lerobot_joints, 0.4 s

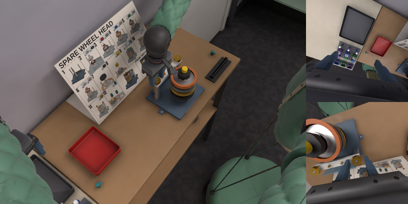R joints 91 24 -103 115 -95 78 -76, 611 66 1009, 0 0 -100, 21 98 0, 42. L joints -30 117 20 101 111 -73 20, 709 593 1185, 0 0 -100, 0 -100 0, 110. Torso joints 779. Camera 298 659 1903, 26 -47 -84, -88 -47 -1
{"right_j1.pos": 91.2, "right_j2.pos": 23.7, "right_j3.pos": -103.4, "right_j4.pos": 115.4, "right_j5.pos": -95.3, "right_j6.pos": 77.7, "right_j7.pos": -75.9, "right_grip.pos": 38, "left_j1.pos": -30.4, "left_j2.pos": 117.3, "left_j3.pos": 19.6, "left_j4.pos": 101.0, "left_j5.pos": 111.0, "left_j6.pos": -72.7, "left_j7.pos": 19.6, "left_grip.pos": 100, "t1.pos": 779.2}

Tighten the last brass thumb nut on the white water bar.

{"right_j1.pos": 92.1, "right_j2.pos": 23.5, "right_j3.pos": -104.4, "right_j4.pos": 115.4, "right_j5.pos": -94.7, "right_j6.pos": 76.8, "right_j7.pos": -113.6, "right_grip.pos": 38, "left_j1.pos": -30.4, "left_j2.pos": 117.3, "left_j3.pos": 19.6, "left_j4.pos": 101.0, "left_j5.pos": 111.0, "left_j6.pos": -72.7, "left_j7.pos": 19.6, "left_grip.pos": 100, "t1.pos": 778.7}
